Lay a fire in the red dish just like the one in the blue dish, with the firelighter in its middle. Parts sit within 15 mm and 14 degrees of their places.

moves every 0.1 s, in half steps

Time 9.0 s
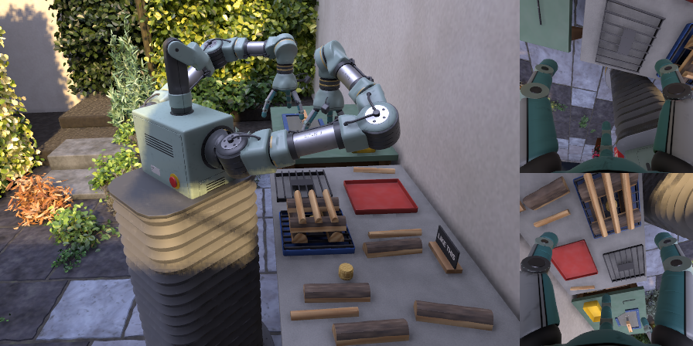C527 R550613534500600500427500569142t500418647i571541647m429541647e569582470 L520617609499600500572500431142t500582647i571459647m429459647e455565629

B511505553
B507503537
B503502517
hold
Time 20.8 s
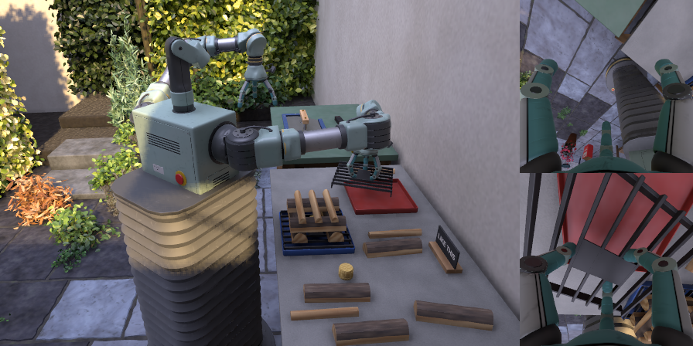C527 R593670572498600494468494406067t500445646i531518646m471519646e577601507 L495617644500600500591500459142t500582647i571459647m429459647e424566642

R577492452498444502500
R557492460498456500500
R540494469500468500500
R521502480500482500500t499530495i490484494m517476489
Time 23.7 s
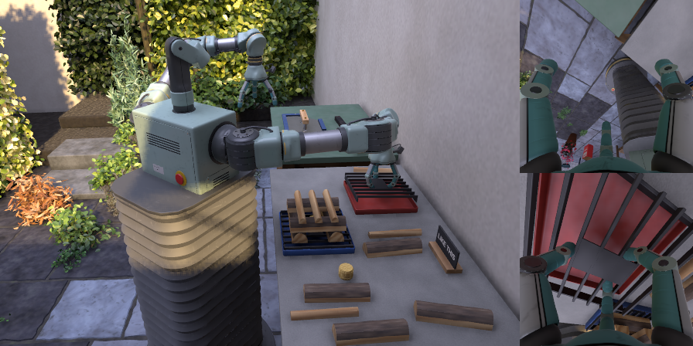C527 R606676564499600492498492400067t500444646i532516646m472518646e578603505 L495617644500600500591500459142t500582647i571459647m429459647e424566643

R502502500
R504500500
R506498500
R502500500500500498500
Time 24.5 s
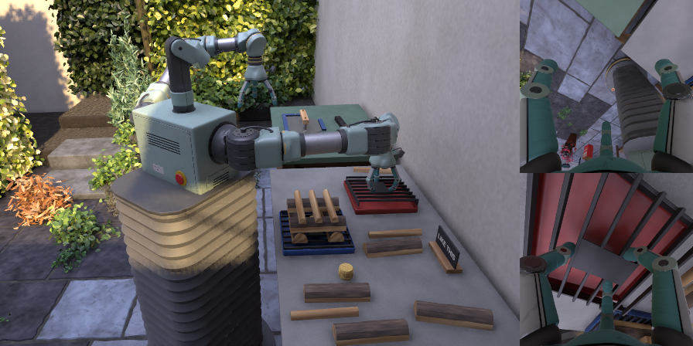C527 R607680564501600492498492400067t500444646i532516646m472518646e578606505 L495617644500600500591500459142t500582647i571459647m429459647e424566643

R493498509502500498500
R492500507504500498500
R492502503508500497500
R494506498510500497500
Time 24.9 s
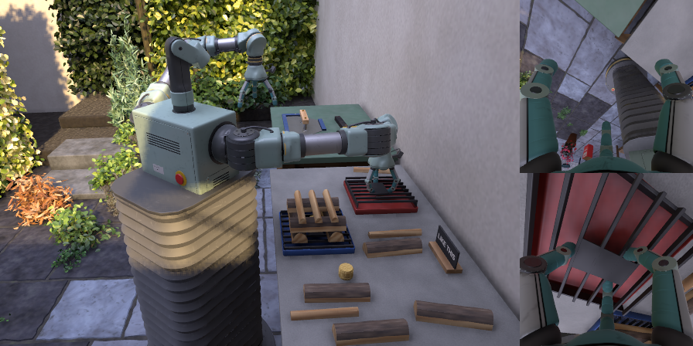C527 R607681565502600493497493400067t500444646i532516646m472519646e578607505 L495617644500600500591500459142t500582647i571459647m429459647e424566643

R494508496510500497500
R496506496508500497500
R496504496508500497500
R496500496
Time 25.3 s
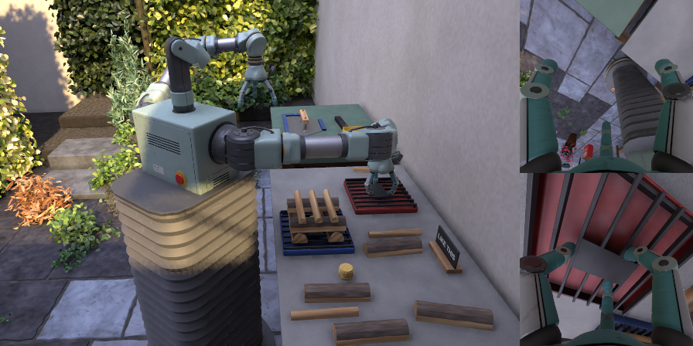C527 R607684565503600498497498400067t500444646i532516646m473519646e578608501 L495617644500600500591500459142t500582647i571459647m429459647e424566643

hold
hold
hold
R496496498t499516499i494493498m509491497
Rt500501500i499500500m501500500
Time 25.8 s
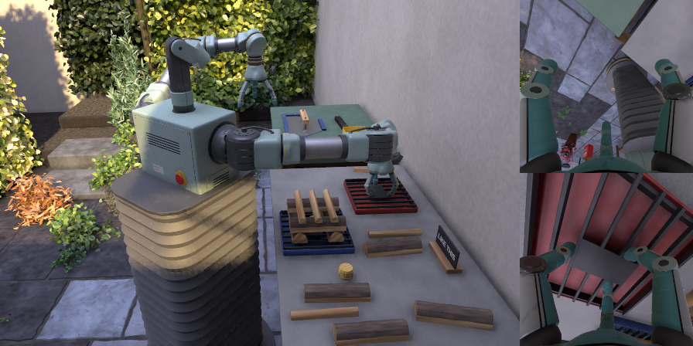C527 R607685565503600500497500400068t500444646i532517646m473519646e578609500 L495617644500600500591500459142t500582647i571459647m429459647e424566643

Rt500498500i501501500m499501500
Rt500497500i502501500m497500500
Rt500497500i503501500m496501500
Rt500493500i511506500m488505500
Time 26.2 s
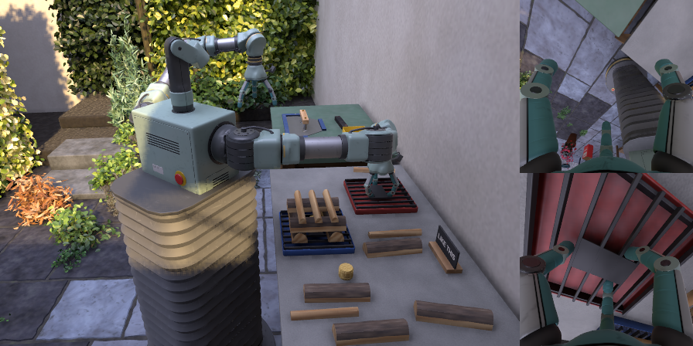C527 R606684565503600500497500400074t500441646i534518646m470521646e578609500 L494617644500600500591500459142t500582647i571459647m429459647e424566643

Rt500490500i517511500m476511499
Rt500494500m481508500
Rt500501500i509506500m488505500
Rt500506500i504504500m497501500
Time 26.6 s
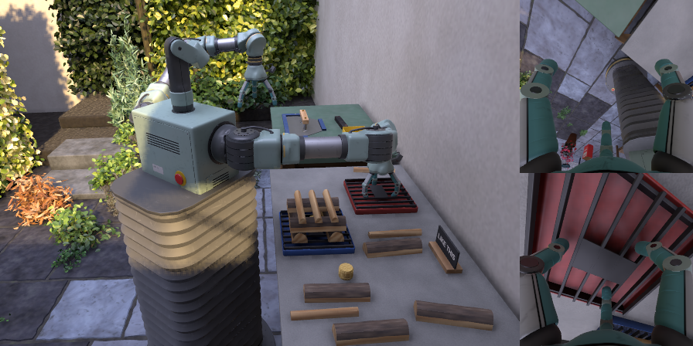C527 R606684565503600500497500400103t500434646i549526647m450529647e578609501 L494617644500600500591500459142t500582647i571459647m429459647e424566642

R498490498t500506500i503504500
R498478496t500506500i503504500
R493456486500500500500t500512500i492498500m507495500
R482430469500498500500t500513500i490496500m510494500
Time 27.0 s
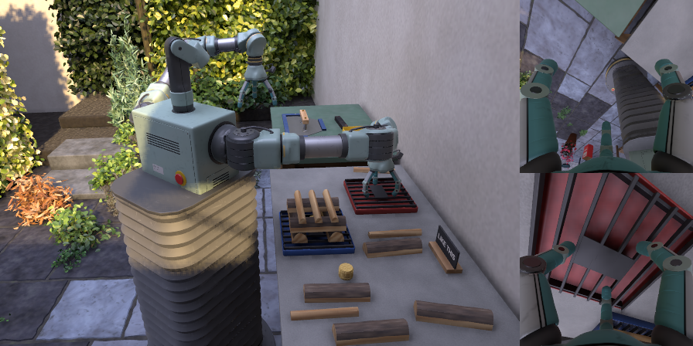C527 R606681564503600500497500400093t500445647i547527647m453527647e578608500 L495617644500600500591500459142t500582647i571459647m429459647e424566642

R468408440t500511500i490495500m510494500
R451392407500496500500t500507500i490494500m510494500
R437388378500496502500t500505500i490494500m510494500
R428390359498494502500t500511500i495497500m509495500
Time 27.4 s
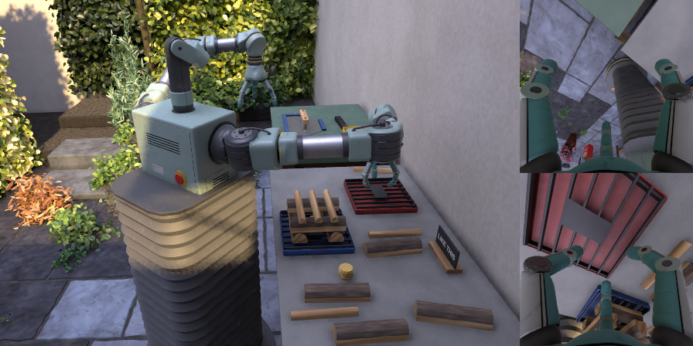C527 R599664549504600501500501400068t500455647i535520647m465520647e577600483 L494617644500600500591500459142t500582647i571459647m429459647e424566642

R421406351498494502500t500510500i495497500m504498500
R421428347498494502500t500505500m503498500
R419454347498494504500t500501499i496498499m503498499
R421476345498494504500t500507498i489494497m511494497
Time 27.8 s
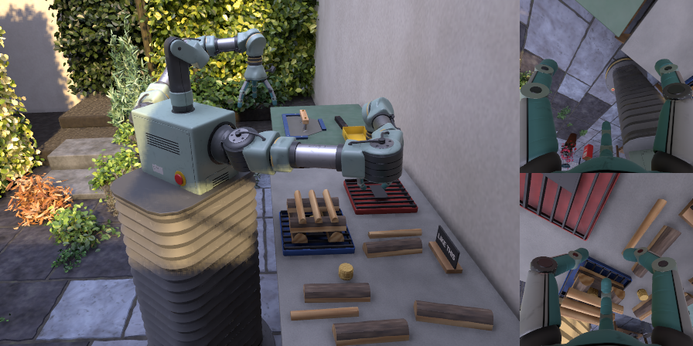C527 R588653527503600501503501400058t500462646i532518647m468518647e570600458 L494617644500600500591500459142t500582647i571459647m429459647e424566643

R421490345498494504500t500503500i496498499m503498500
R421496345498494502500t500508499i492495498m507496498
R419500345498494502500t500498501i505503501m495503501e399572379
R419504345498494502500t500497501m495503501e386564386
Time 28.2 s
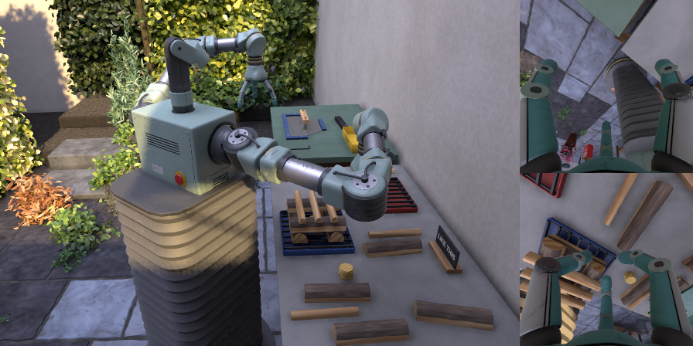C527 R576652501502600501506501400044t500469646i525514645m475515645e555610435 L495617644500600500591500459142t500582647i571459647m429459647e424566643

R421516347498494502500e368550387
R425534351498494502500e352538394
R430554363e345534407
R437570378498496502500e350534427
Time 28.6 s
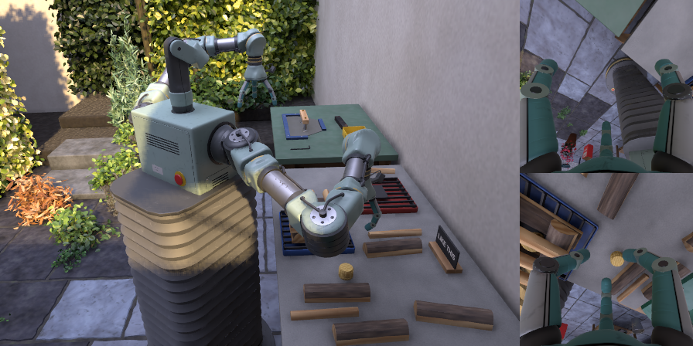C527 R562659474501600501509501400055t500464647i531518646m469518646e531619416 L494617644500600500591500459142t500582647i571459647m429459647e424566643

R449578401498496502500e372532449
R461580427e400532469
R474572452e431530483
R484560475e459524493
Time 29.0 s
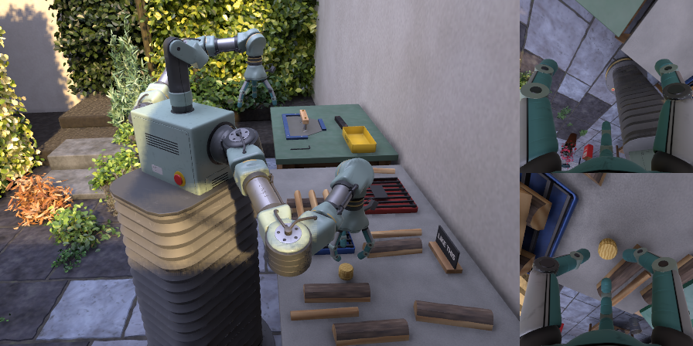C527 R556672462500600500511500401055t500464647i531518646m469518646e512624409 L494617644500600500591500459142t500582647i571459647m429459647e424566642

R493542488e480518497
R496526496e492514501
R498512498
hold
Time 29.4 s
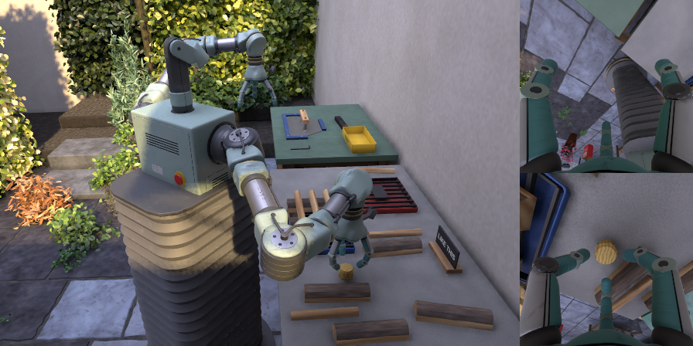C527 R556677461500600500511500401055t500464647i531518646m469518646e509627409 L495617644500600500591500459142t500582647i571459647m429459647e425566642

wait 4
R498498500
hold
hold
R498498500
hold
hold
R498504500
R500514502e506494500
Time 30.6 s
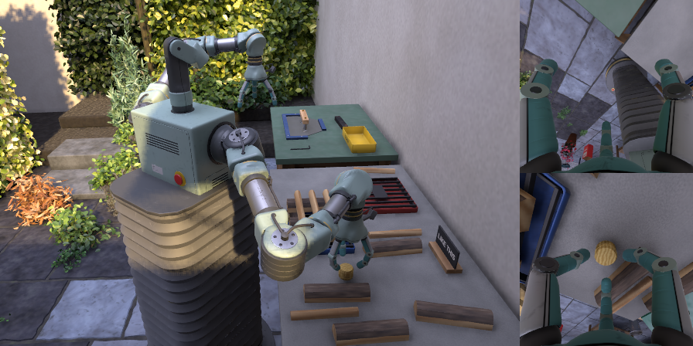C527 R556678461500600500511500401055t500464647i531518646m469518646e509627409 L494617644500600500591500459142t500582647i571459647m429459647e424566643

R500528502e504496500
R502536502e506498502
R500538502e504504502
R500534500e504502502
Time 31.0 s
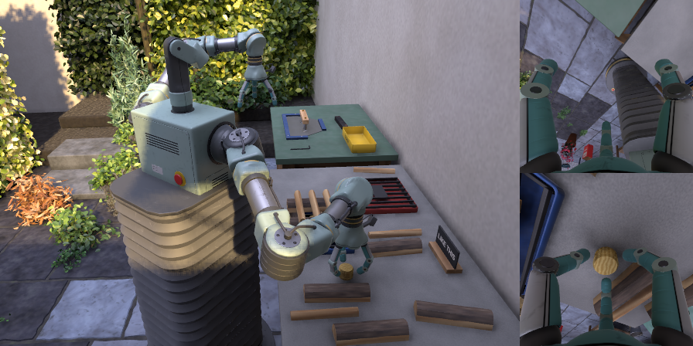C527 R557684462500600500511500401055t500464647i531518646m469518646e509627409 L495617644500600500591500459142t500582647i571459647m429459647e424566642

R498524500e504496500
R498514498t500504500i497498500m503498500e504492500
Rt500512500i490494500m510494500
Rt500512500
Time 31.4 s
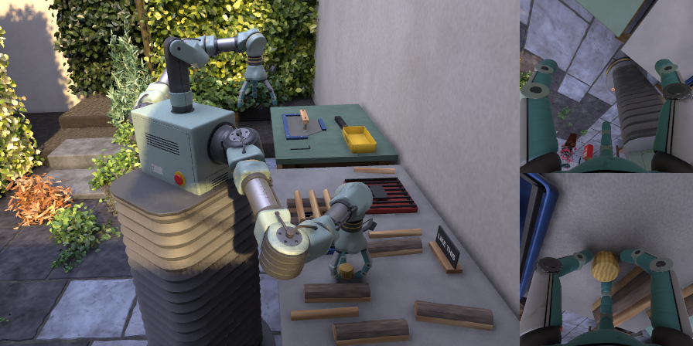C527 R557687461500600500511500401043t500471647i526515646m474515647e509626409 L494617644500600500591500459142t500582647i571459647m429459647e424566642

Rt500512500i490494500m510494500
Rt500503499i497498499m503498499
Rt500505497i494496497m507496497
Rt500509495i489494494m512493494
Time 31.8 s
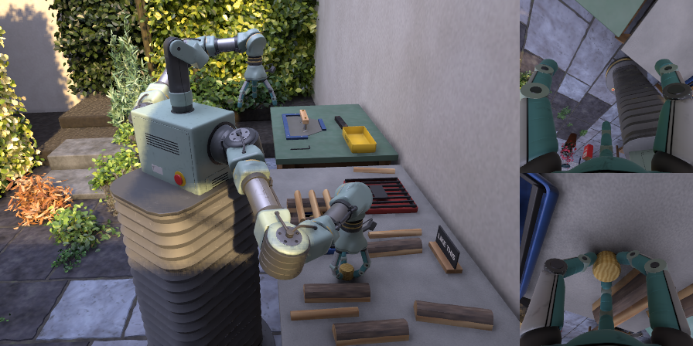C527 R557687461500600500511500401034t500476646i522512646m478513646e509626409 L494617644500600500591500459142t500582647i571459647m429459647e424566642

hold
R498494500
R496482500i490494496
R496466500
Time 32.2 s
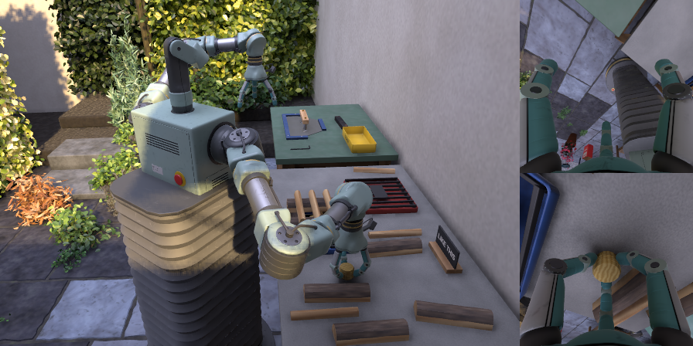C527 R557686461500600500511500401033t500476646i521512646m478513646e509626409 L495617644500600500591500459142t500582647i571459647m429459647e424566642

R498438502
R501414508e522462498
R514394531e555462510
R526386560
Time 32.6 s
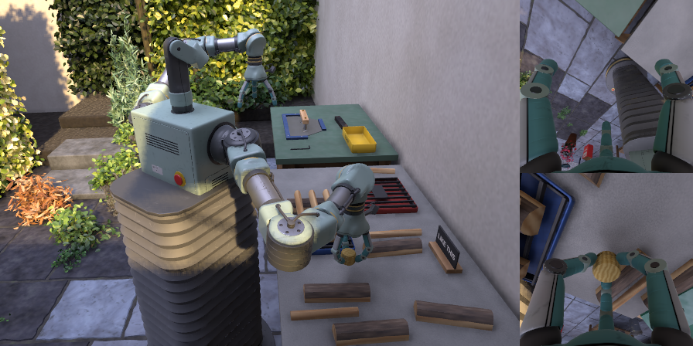C527 R558672464500600500511500401033t500476646i521512646m478513646e512621409 L494617644500600500591500459142t500582647i571459647m429459647e424566642

R545384597500502500500
R559388626500504500500e668452576
R569406645500506500500e680460601
R573428655
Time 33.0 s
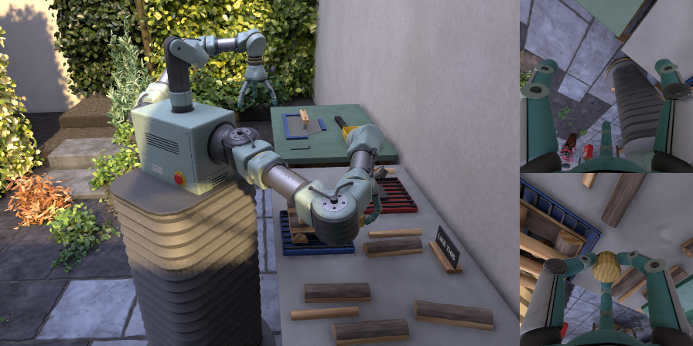C527 R568655484500600500509500400033t500476646i521512646m478513646e537613419 L495617644500600500591500459142t500582647i571459647m429459647e425566643

R574456659500504500500
R574478659500504500500
R574502659500506500500
R574524659
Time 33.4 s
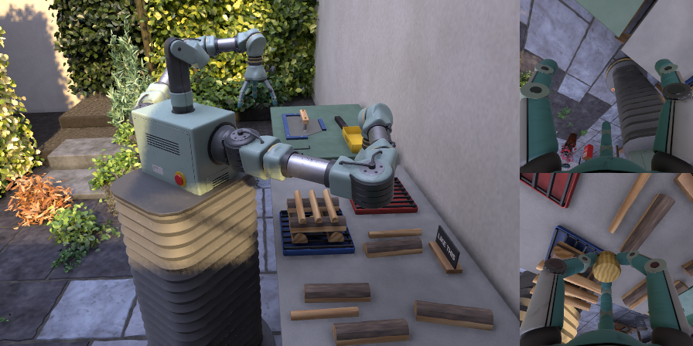C527 R581652511499600499506499400033t500476646i521512646m478513646e560606441 L495617644500600500591500459142t500582647i571459647m429459647e424566642

R574544659502506498500e583474646
R576558659502504498500
R575566657502504498500
R575570655502504498500
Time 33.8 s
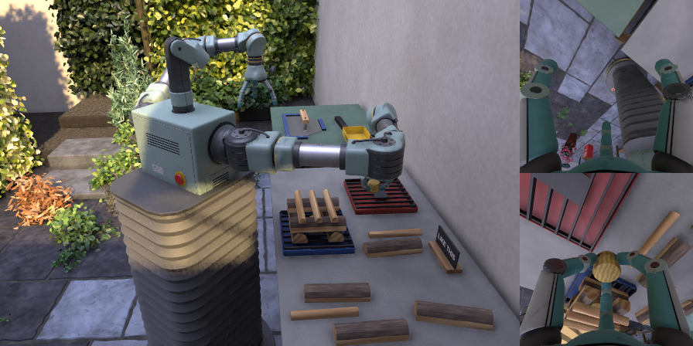C527 R593661538499600499504499400033t500476646i521512646m478513646e573603466 L495617644500600500591500459142t500582647i571459647m429459647e424566642

R569570645502504498500
R564566632502504498500
R552556609502504498500
R542546585
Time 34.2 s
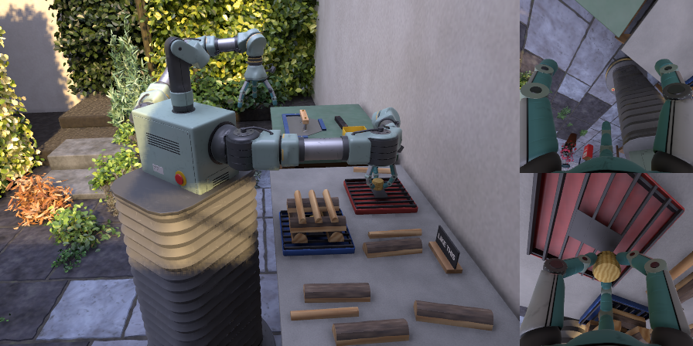C527 R604672560499600500501500400033t500476646i521512646m478513646e578606491 L495617644500600500591500459142t500582647i571459647m429459647e424566642

R528530556
R518518533
R507506516
hold
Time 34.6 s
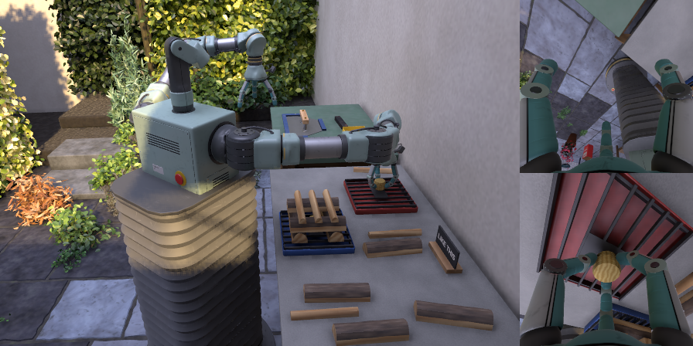C527 R607676566500600500501500400033t500476646i521512646m478513646e578609501 L494617644500600500591500459142t500582647i571459647m429459647e424566642

hold
hold
R498502500
R500508502
R500514506
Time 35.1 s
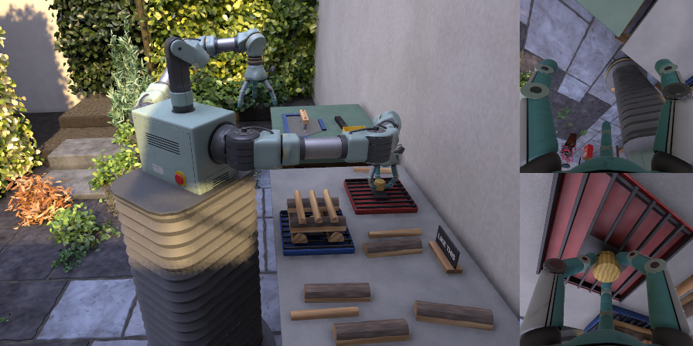C527 R607677566500600500501500400033t500476646i521512646m478513646e578609501 L494617644500600500591500459142t500582647i571459647m429459647e424566642

R500516506
R498514504
R498508502t500506498i492496497m509494496
Rt500502499i497499499m503498499
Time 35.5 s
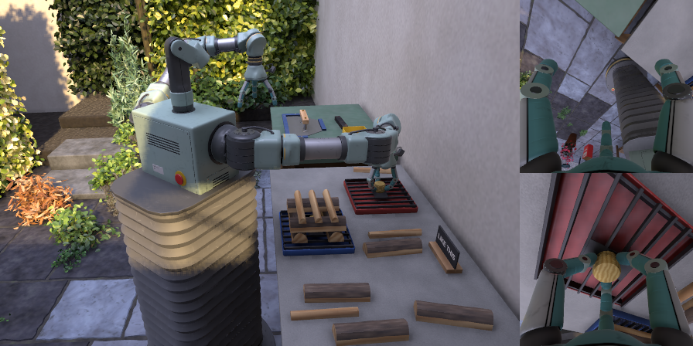C527 R608680567500600500501500400033t500476646i521512646m478513646e578611503 L495617644500600500591500459142t500582647i571459647m429459647e424566642

R498500498t500499500i501500500m499500500
Rt500498500i502501500m498501500
Rt500497500i503502500m497502500
Rt500496500i504502500m497502500
Rt500493500i505503500m495503500
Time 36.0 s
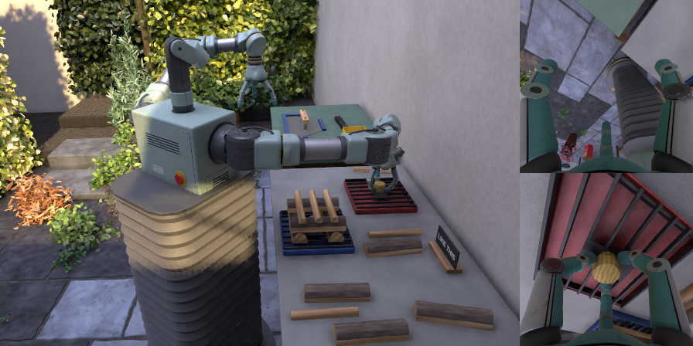C527 R608680567500600500501500400040t500473646i524514646m475514646e578611503 L495617644500600500591500459142t500582647i571459647m429459647e424566642

hold
hold
Ri502501501
R496492500
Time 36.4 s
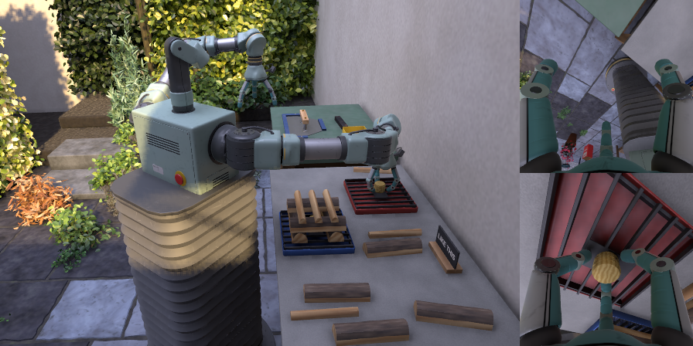C527 R608680567500600500501500400050t500467646i529516646m471517646e578611503 L494617644500600500591500459142t500582647i571459647m429459647e424566642

R496482500
R494464494t500495500i504503500m496503500
R484438475t500486501i511507500m489507501
R472414450t500486501i512507500m488507501
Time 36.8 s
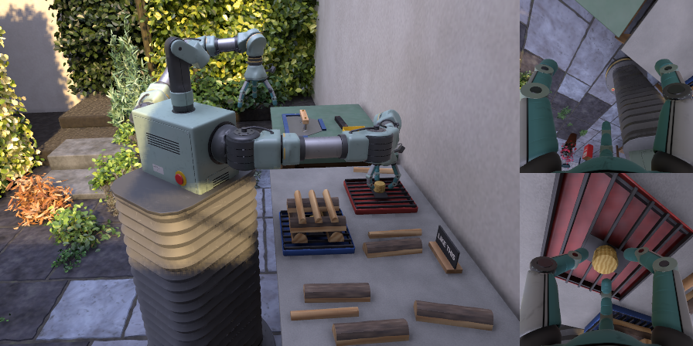C527 R607674565500600500501500400065t500459647i535520647m465520647e578609501 L495617644500600500591500459142t500582647i571459647m429459647e424566642

R454396413t500490500m491505500
R439388380
R427398355498502500500
R420414341
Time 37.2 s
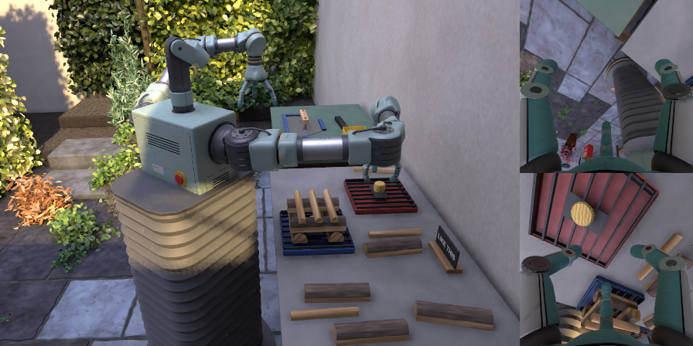C527 R598657546501600500500500400079t500452646i541524647m459524647e577601481 L494617644500600500591500459142t500582647i571459647m429459647e424566642

R416444338
R416468336
R416488338
R416494338
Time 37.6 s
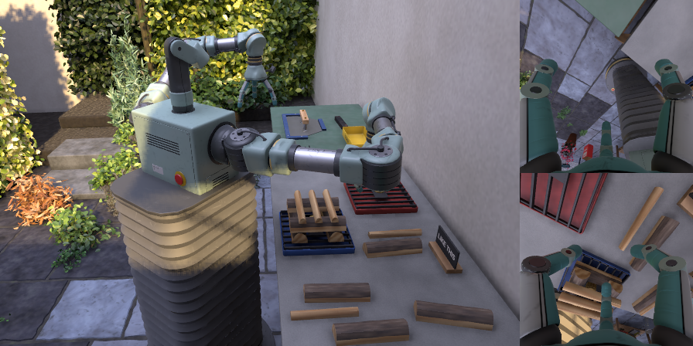C527 R585652519501600500500500400080t500452646i541524647m459524647e568602454 L494617644500600500591500459142t500582647i571459647m429459647e424566642

R416498336
R416498336
R416498336e376550371
R416498336500502502500e359544378
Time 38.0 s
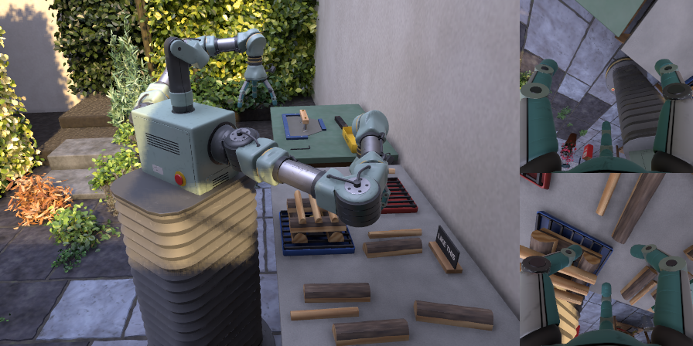C527 R571652491501600500500500400080t500452646i541524647m459524647e550610430 L494617644500600500591500459142t500582647i571459647m429459647e424566643

R416498338e343536387
R418502337e330520400
R418518339e315512413
R421538343e306514430
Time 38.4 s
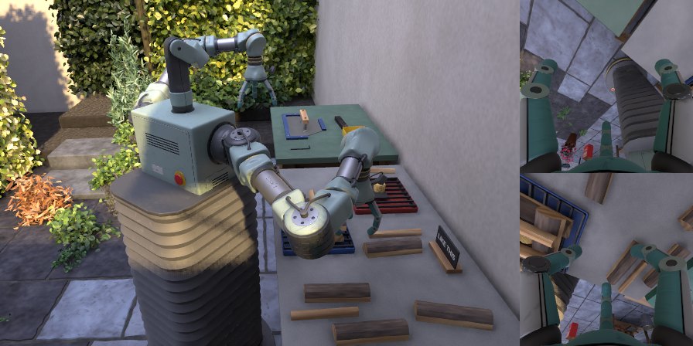C527 R558654465500600501499501400080t500452646i541524647m459524647e522616412 L494617644500600500591500459142t500582647i571459647m429459647e424566643

R428560357e318520453
R435576374e338528474
R449582401e375532491
R461580429e406530499
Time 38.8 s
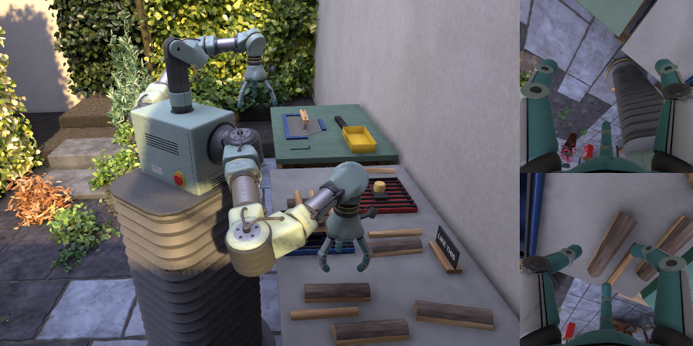C527 R548666444500600501499501400080t500452646i541524647m459524647e493620405 L494617644500600500591500459142t500582647i571459647m429459647e425566642

R477570456e442496498
R486558477e470472496
R493538490e490462495
R496522498
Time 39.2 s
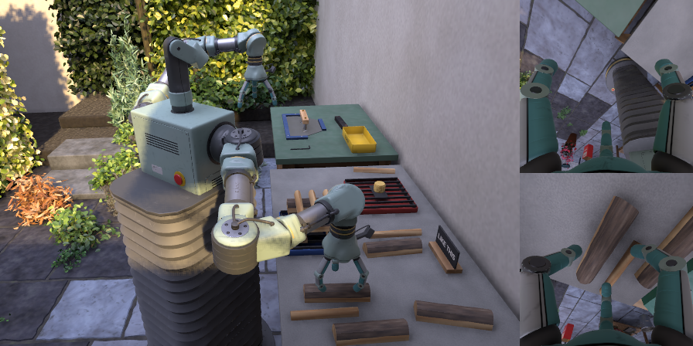C527 R546676440500600500499500400080t500452646i541524647m459524647e485618405 L495617644500600500591500459142t500582647i571459647m429459647e425566643

R498510500
R498502500
hold
hold
R498506500
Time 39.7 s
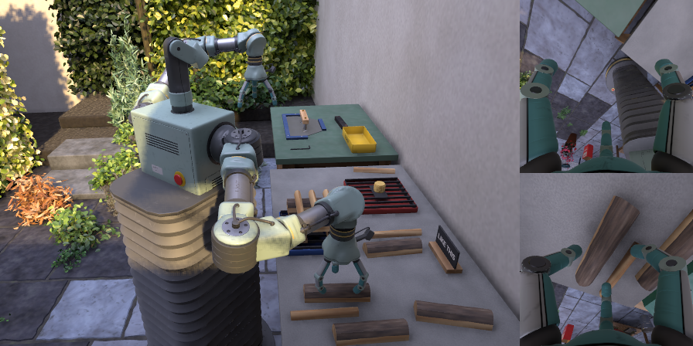C527 R546677440500600500499500400080t500452646i541524647m459524647e485617404 L495617644500600500591500459142t500582647i571459647m429459647e425566642

R496518500
R496536498e502510502
R496548498e502512502
R498550498e508504501
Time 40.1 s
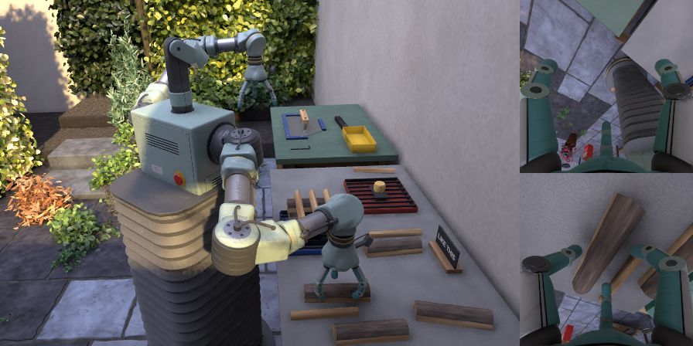C527 R546682440500600500499500400080t500452646i541524647m459524647e485619405 L494617644500600500591500459142t500582647i571459647m429459647e425566642

R498544500e508498499
R498532500e510492499
R498518500t500504500i496498500m504498500e510490499
R498508500t500512500i490494500m510494500e506488498
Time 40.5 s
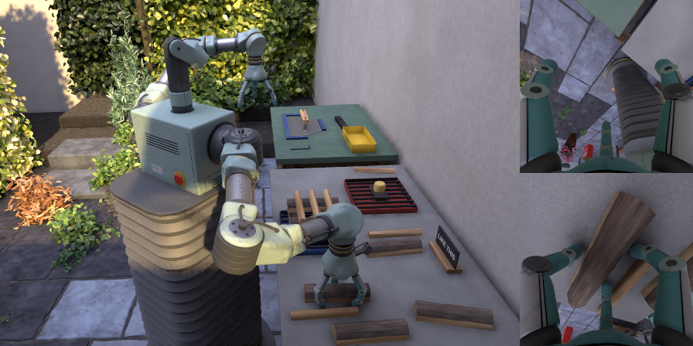C527 R546688440500600500499500400079t500453646i541524647m459524647e486618405 L495617644500600500591500459142t500582647i571459647m429459647e425566642

Rt500512500i490494500m510494500e506494500
R496502500500500500500t500512500i490494500m510494500
Rt500497500i489494500m511494500
Ri489494500m511494500
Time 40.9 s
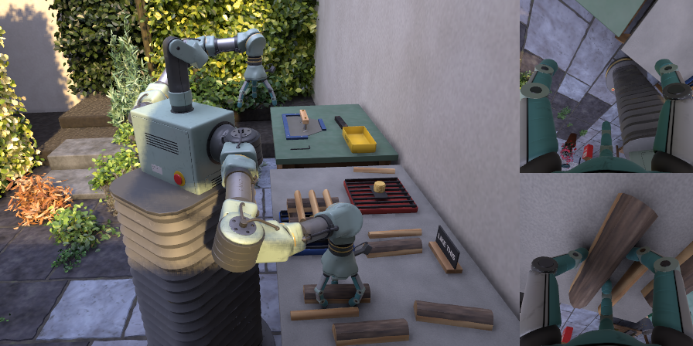C527 R546688440500600500499500400062t500460647i533519647m467520647e487617404 L494617644500600500591500459142t500582647i571459647m429459647e425566643

Ri496497500m511493500
Rt500503499i499499499m502498499
Rt500508499i495497498m504497498
Rt500513498i489493496m509494496
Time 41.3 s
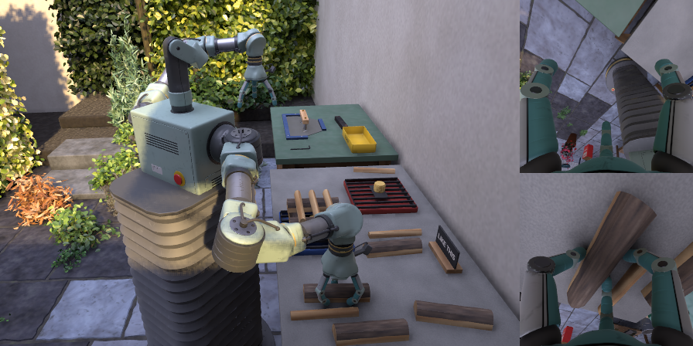C527 R546689440500600500499500400056t500459646i529518646m472518646e487617404 L494617644500600500591500459142t500582647i571459647m429459647e425566643

R498500500t500514497i486491495m512492495
R498486498i489491496e502482498
R500468502t500514497i491492497m509492497e512460497
R508438522498494498500
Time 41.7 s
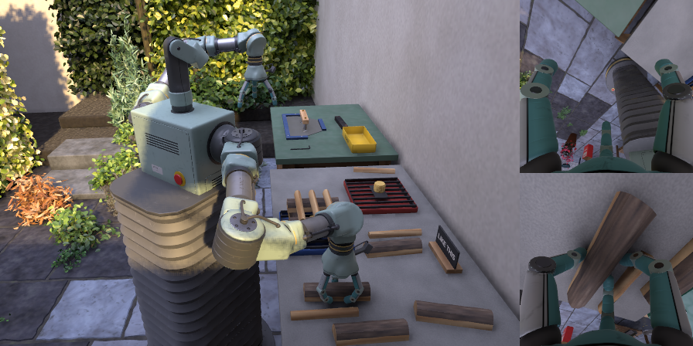C527 R546686440500600500499500400047t500460646i522517645m479517644e487615404 L495617644500600500591500459142t500582647i571459647m429459647e425566643

R517412547500484498500
R530392586500470500500e586444504 Le502502500
R543382617500458500500e628448517
R554378642500448500500e663454532
